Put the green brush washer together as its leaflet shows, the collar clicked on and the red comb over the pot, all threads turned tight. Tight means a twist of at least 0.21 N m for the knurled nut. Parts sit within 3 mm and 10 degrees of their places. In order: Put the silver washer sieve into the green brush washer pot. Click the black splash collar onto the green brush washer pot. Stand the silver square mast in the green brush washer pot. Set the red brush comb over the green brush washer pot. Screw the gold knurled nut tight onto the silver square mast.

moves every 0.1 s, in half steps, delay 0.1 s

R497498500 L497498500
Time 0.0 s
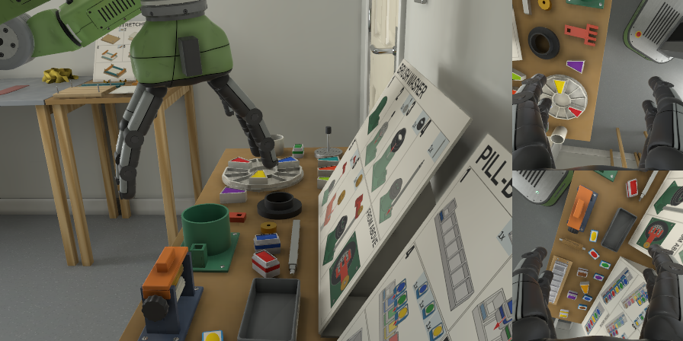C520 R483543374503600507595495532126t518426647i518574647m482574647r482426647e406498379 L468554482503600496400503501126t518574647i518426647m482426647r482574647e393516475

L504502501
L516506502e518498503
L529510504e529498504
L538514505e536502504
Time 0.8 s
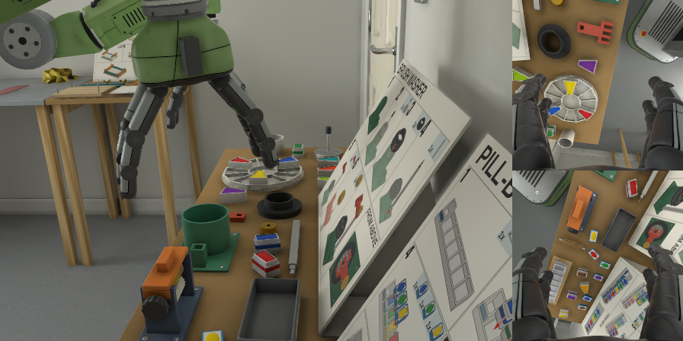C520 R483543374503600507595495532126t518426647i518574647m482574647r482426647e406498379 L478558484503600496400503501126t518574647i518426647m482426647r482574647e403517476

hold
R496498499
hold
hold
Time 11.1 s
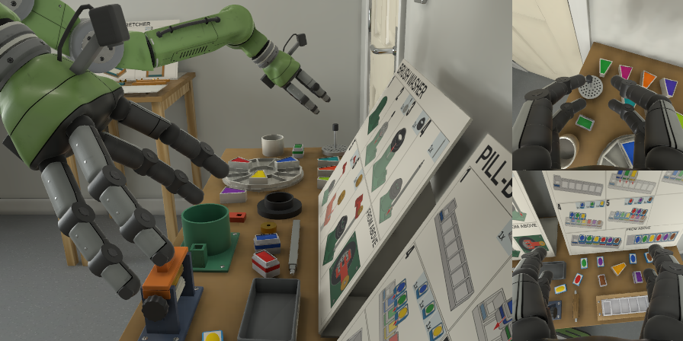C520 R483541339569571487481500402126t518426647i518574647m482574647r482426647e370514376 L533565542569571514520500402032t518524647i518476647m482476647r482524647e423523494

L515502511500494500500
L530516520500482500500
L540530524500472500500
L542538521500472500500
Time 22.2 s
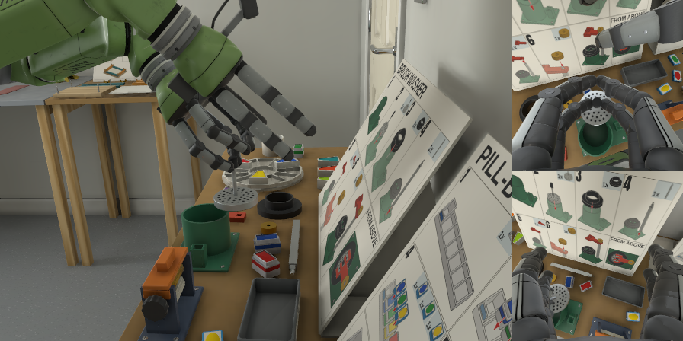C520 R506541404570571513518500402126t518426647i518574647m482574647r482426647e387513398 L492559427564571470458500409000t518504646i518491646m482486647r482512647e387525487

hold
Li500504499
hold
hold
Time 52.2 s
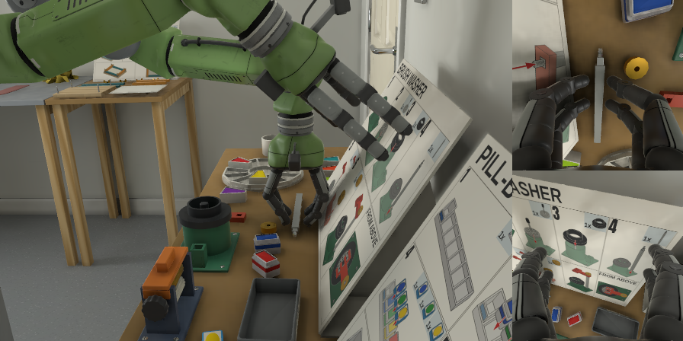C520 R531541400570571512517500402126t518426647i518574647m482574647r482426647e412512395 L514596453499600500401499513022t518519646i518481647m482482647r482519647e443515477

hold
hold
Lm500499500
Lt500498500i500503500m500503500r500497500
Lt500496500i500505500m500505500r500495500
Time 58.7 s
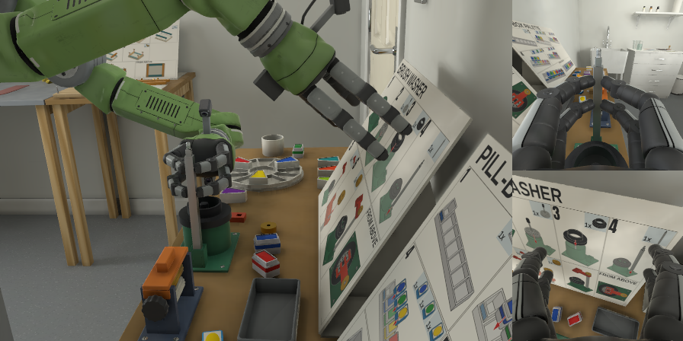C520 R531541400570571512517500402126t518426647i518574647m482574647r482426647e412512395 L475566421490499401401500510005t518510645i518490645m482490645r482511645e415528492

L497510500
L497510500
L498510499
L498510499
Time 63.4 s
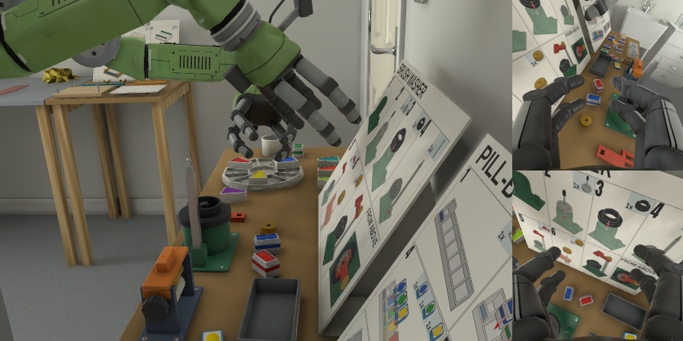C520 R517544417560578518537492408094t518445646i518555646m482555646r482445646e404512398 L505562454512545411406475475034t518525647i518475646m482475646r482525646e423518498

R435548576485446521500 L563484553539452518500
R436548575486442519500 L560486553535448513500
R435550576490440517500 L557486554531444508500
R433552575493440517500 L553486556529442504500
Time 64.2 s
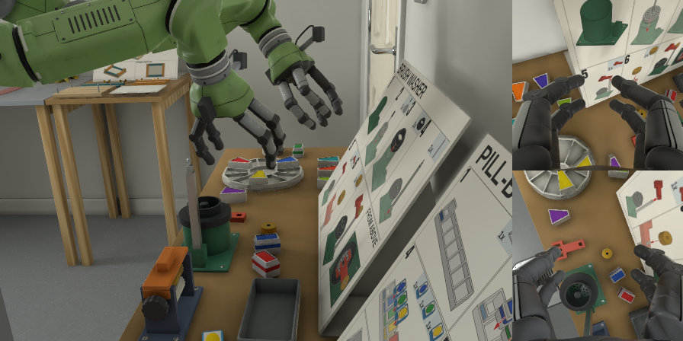C520 R489567449518591537593497463094t518445647i518555646m482555646r482445646e405514403 L533557480554576464457488410034t518525647i518475646m482475646r482525646e422514496

R452554556504474505500 L549498585513452485500
R466542540503484502500 L534502586511460485500
R482528521 L515504578507472487500
R491514509 L501506557504484491500
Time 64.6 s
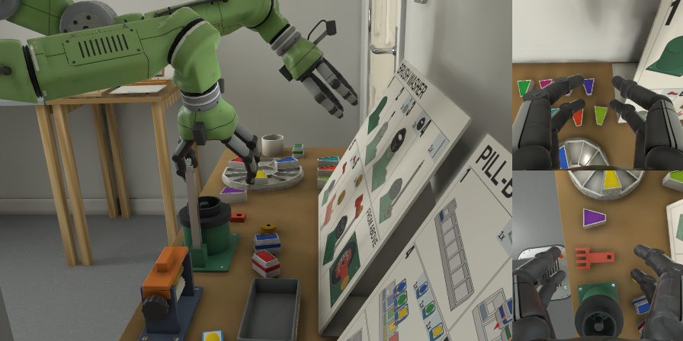C520 R481577460509591541598500480094t518445647i518555646m482555646r482445646e404517404 L543557499568572490488498401034t518525647i518475646m482475646r482525646e423516497

R496502502502500501500 L491508533504492495500
L491504513
L496500502
hold
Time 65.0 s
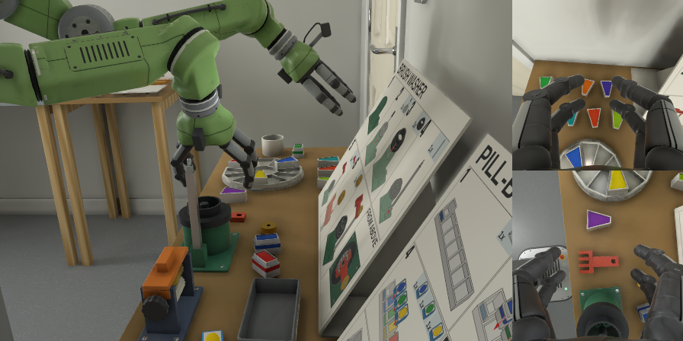C520 R481578461508591541598500480094t518445647i518555646m482555646r482445646e405517404 L542558505571570495493500400034t518525647i518475646m482475646r482525646e421517497

hold
hold
hold
R497498498 L497498498
R495498496
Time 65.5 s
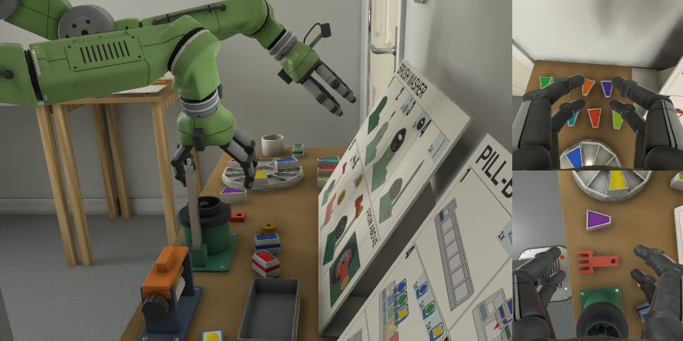C520 R481578461508591541598500480094t518445647i518555646m482555646r482445646e404517404 L542558505571570495493500400034t518525647i518475646m482475646r482525646e421517497

hold
hold
hold
R500518503500498500500
R501538508
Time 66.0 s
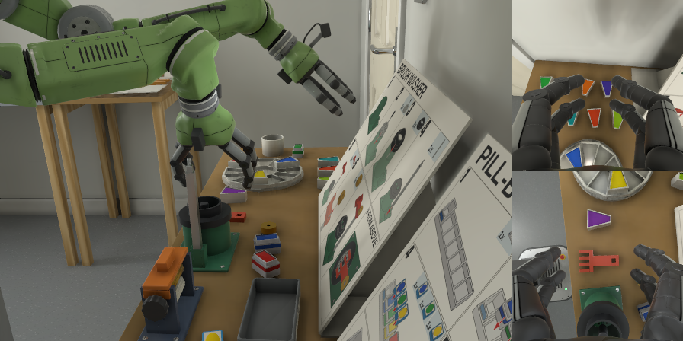C520 R480578461508591541598500480094t518445647i518555646m482555646r482445646e405517404 L542558505571570495493500400034t518525647i518475646m482475646r482525646e421517497

R502552511
R502554511501500498500
R501548508
R501538506
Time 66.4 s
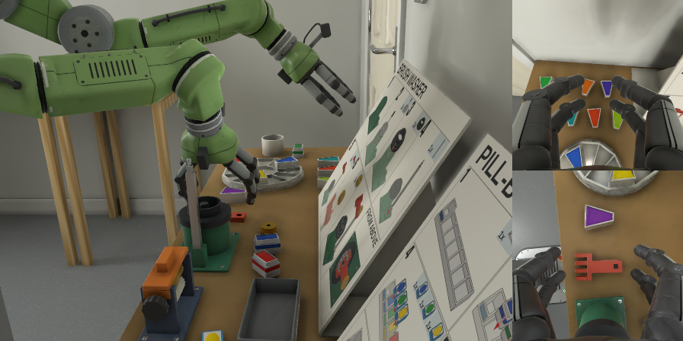C520 R481589463508591541598500481094t518445647i518555646m482555646r482445646e407520406 L542558505571570495493500400034t518525647i518475646m482475646r482525646e421517497

R499526504
R498520503
R497512500
hold
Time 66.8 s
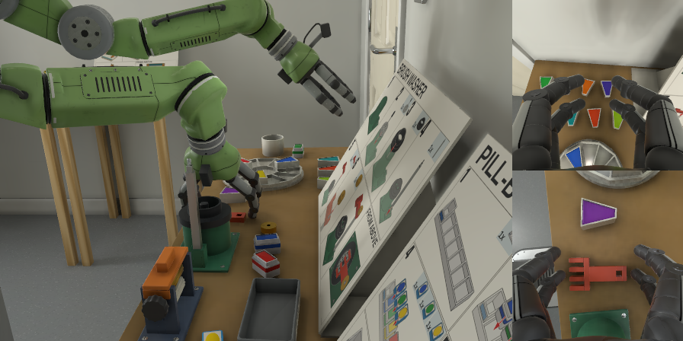C520 R482595464508591542598500481094t518445647i518555646m482555646r482445646e408521407 L542558505571570495493500400034t518525647i518475646m482475646r482525646e421517497

hold
L500498497
Rt500505500i500497500m500496500r500504500
Rt500511500i500491500m500491500r500510500
Rt500505500i500499500m500498500r500503500
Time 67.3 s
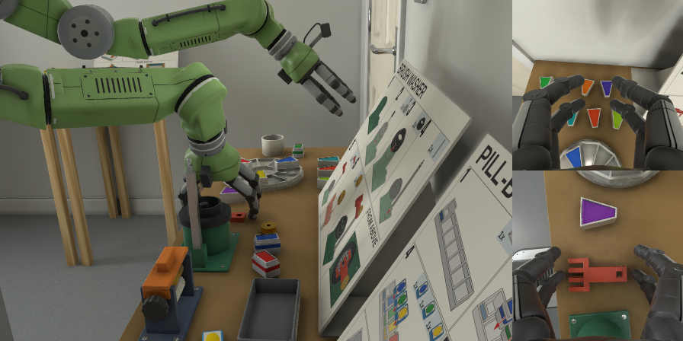C520 R482595464508591542598500481089t518448647i518553646m482554646r482445646e408521407 L542558505571570495493500400034t518525647i518475646m482475646r482525646e421517497

Rt500506500i500489501m500487501r500513501
Rt500515499i500474498m500472499r500528499
Rt500527496i500459492m500457493r500543493
Rt500524495i500464490m500457490r500544490
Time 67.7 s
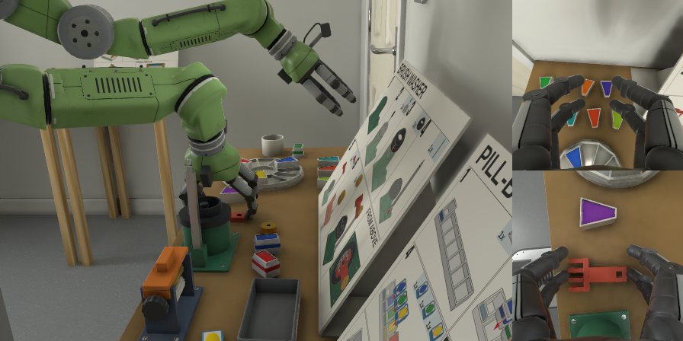C520 R482594464508591542598500481054t518463646i518533646m482547647r482452646e408521407 L542558505571570495493500400034t518525647i518475646m482475646r482525646e421517497

Rt500490501i500516502m500495500r500506500
Rm500494500r500507500
Rt500483503i500527505m500493500r500508500
R496504499m500490500r500509500
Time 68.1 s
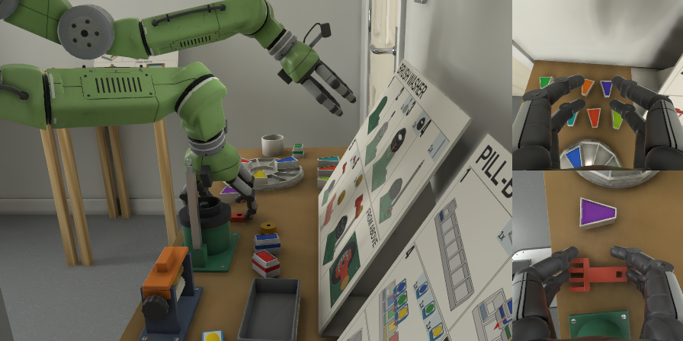C520 R482594464508591542598500481058t518461646i518536647m482548646r482452646e408521407 L542558505571570495493500400034t518525647i518475646m482475646r482525646e421517497

Rm500489500r500510500
Rm500488500r500511500
Rm500487500r500512500
Rm500485499r500514500
Rm500484499r500515500
R496500499m500483499r500516500
R496486499m500482499r500517500
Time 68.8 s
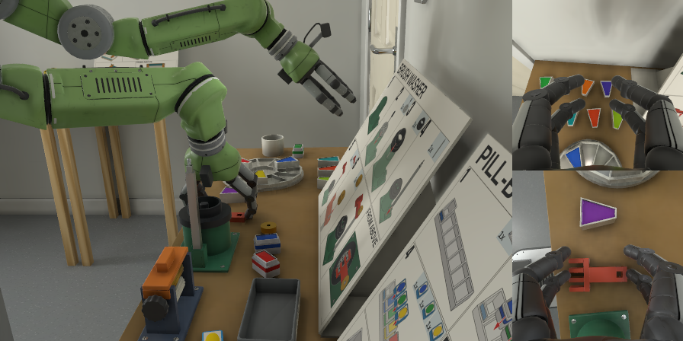C520 R482594464508591542598500481067t518458647i518542647m482548646r482453646e408521407 L542558505571570495493500400034t518525647i518475646m482475646r482525646e421517497

R496466499m500481499r500517500
R491444496m500480499r500519499
R481432489m500479499r500520499
R471416486m500478498r500521498
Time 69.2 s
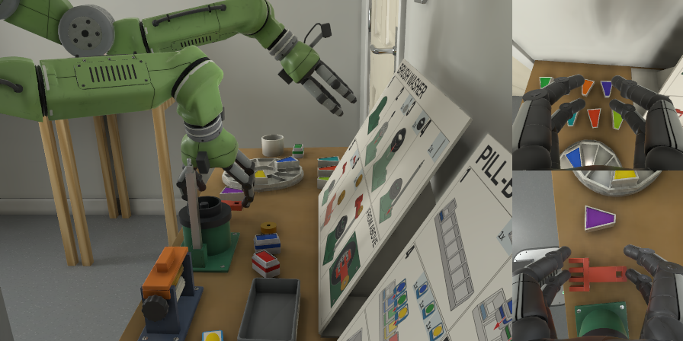C520 R480585463509591542598500481067t518458647i518542647m482547647r482452647e405519405 L543558505571570495493500400034t518525647i518475646m482475646r482525646e421517497

R465402484r500522498
R462394485496512502500m500477498r500523498
R463392486493530507500m500476497r500524497e468470489
R464394489490552510500m500475497r500525497e473478493
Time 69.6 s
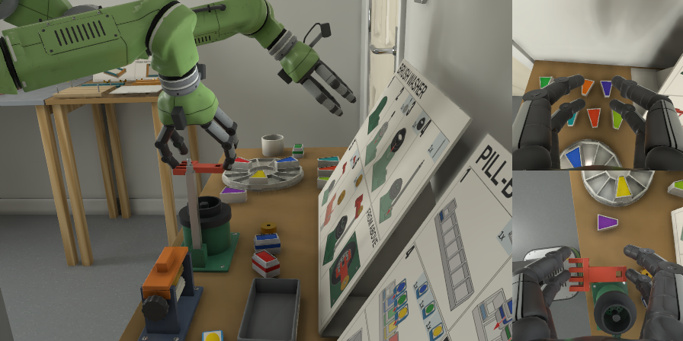C520 R473564460512591539596500471067t518458647i518542647m482547647r482453647e396513402 L542558505571570495493500400034t518525647i518475646m482475646r482525646e421516497

R465396490487568511500m500474497r500526497e481486499
R471404486487578508500m500473497r500527497e488492503
R478418479489580505500m500472496r500528496e497502508 Le500502500
R493448463494578501500m500471496
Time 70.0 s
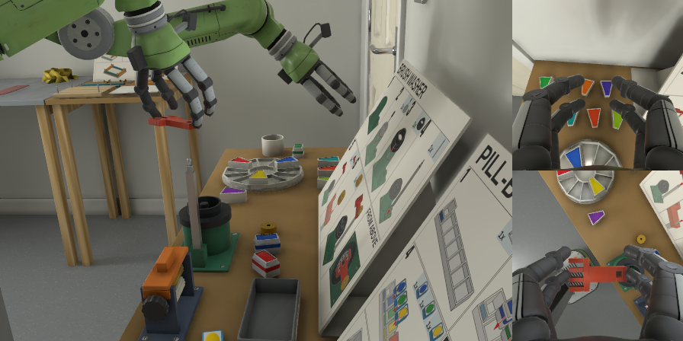C520 R467544457523595522568500427067t518458647i518542647m482547647r482453647e393512402 L542558505571570495493500400034t518525647i518475646m482475646r482525646e422517497

R507480443497576498500r500529496
R515510425497578493500m500470495r500530495
R519526415501580488500m500469495r500531495
R522534412502572487500m500468495r500532495
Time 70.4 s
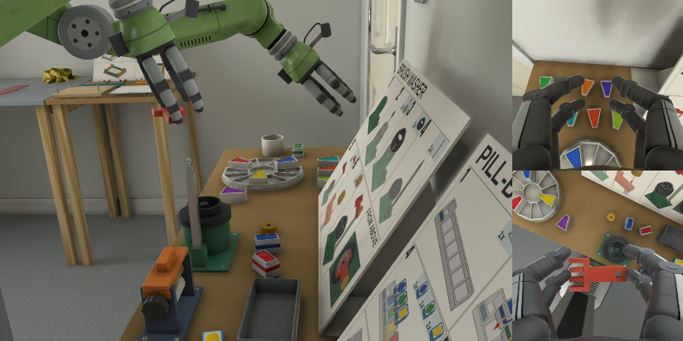C520 R470544442535593505518498402067t518458647i518542647m482547646r482453647e388512398 L542558505571570495493500400034t518525647i518475646m482475646r482525646e422517497

R521534416502558487500m500467494r500533494
R515528432501538488500m500466494
R510520453500520493500m500465494r500534493
R505508476500508497500m500465493r500535493
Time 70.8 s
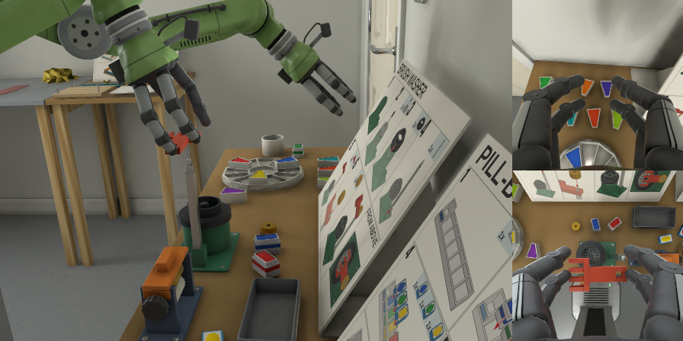C520 R474550428542591495488500401067t518458647i518542647m482547646r482453647e383514395 L542558505571570495493500400034t518525647i518475646m482475646r482525646e422517497

Rm500464493r500536493
Rm500463492r500536492
R497500500m500462492r500537492
Rm500461492r500538492
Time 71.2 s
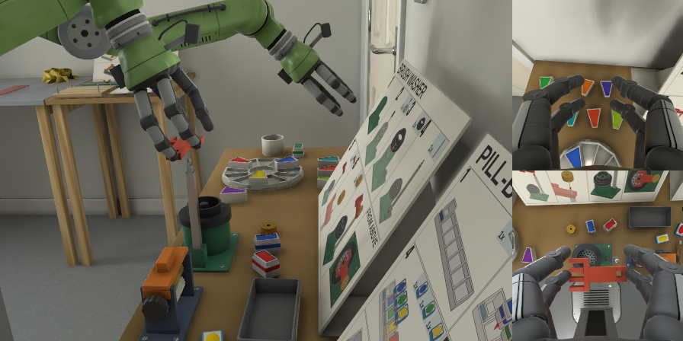C520 R474551427542591494487500401067t518458647i518542647m482547646r482453646e383514395 L542558505571570495493500400034t518525647i518475646m482475646r482525646e422517497

Rm500460491r500538491
Rr500539491
Rm500459491
R498498499r500540491e498490499 Le500488500
R508498499499500494500m500458491
R518496499497500490500m500457490r500541491
R518496499497500490500
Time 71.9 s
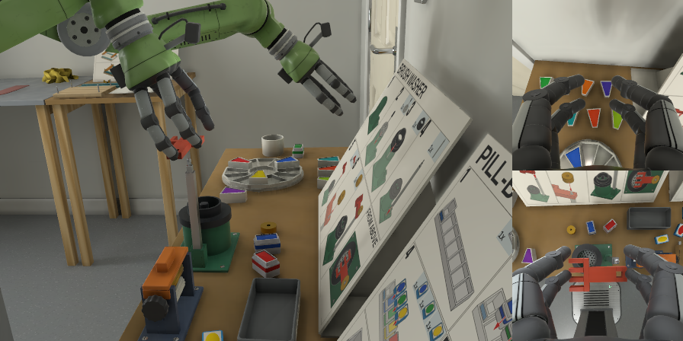C520 R476551427544590494487499401067t518458647i518542647m482547646r482454646e383514395 L542558505571570495493500400034t518525647i518475646m482475646r482525646e421515497

R514492498r500542490
R507496497500500497500
Rr500543490
hold
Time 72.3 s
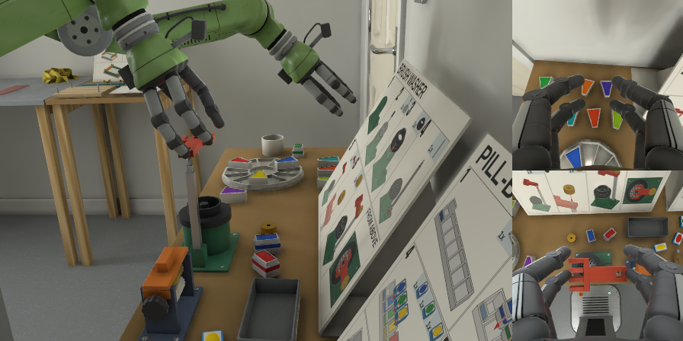C520 R479550427547588493487499401067t518458647i518542647m482547646r482454646e384514395 L542558505571570495493500400034t518525647i518475646m482475646r482525646e421515497

hold
R496500499
R496504499
R498508499
R498510499
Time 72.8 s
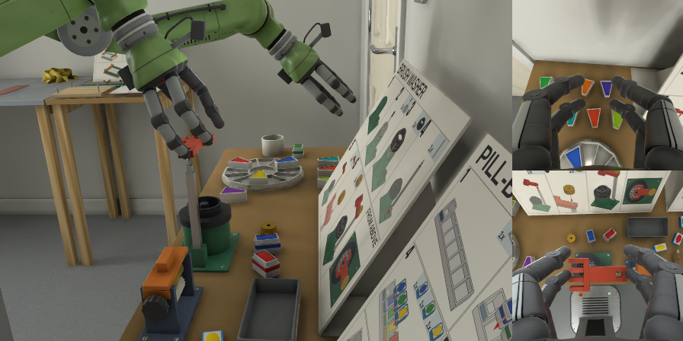C520 R479550427547588493487499401067t518458647i518542647m482547646r482454646e384515395 L542558505571570495493500400034t518525647i518475646m482475646r482525646e421515497

R498510499
R497508500
R497508500
R498508499
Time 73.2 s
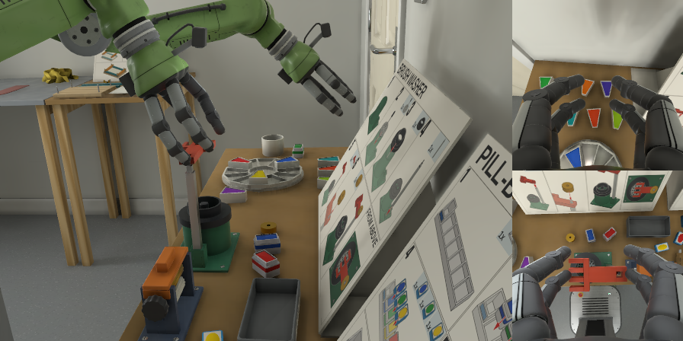C520 R479552427547588493487499401067t518458647i518542647m482547646r482454646e383515395 L542558505571570495493500400034t518525647i518475646m482475646r482525646e421515497

R498510499
R498510499
R497508500
R498508499
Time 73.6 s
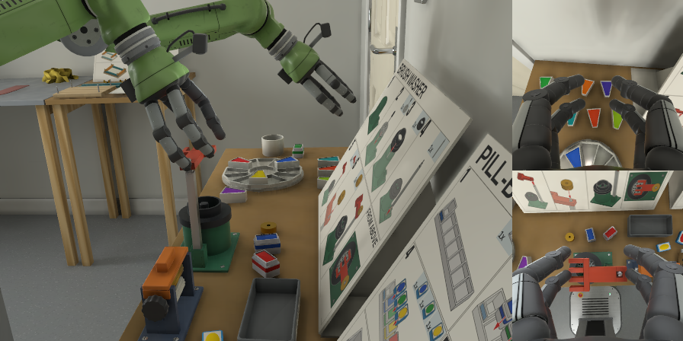C520 R479555427547588493487499401067t518458647i518542647m482547646r482454646e383516395 L542558505571570495493500400034t518525647i518475646m482475646r482525646e421515497

R497506498
hold
R497500500
hold
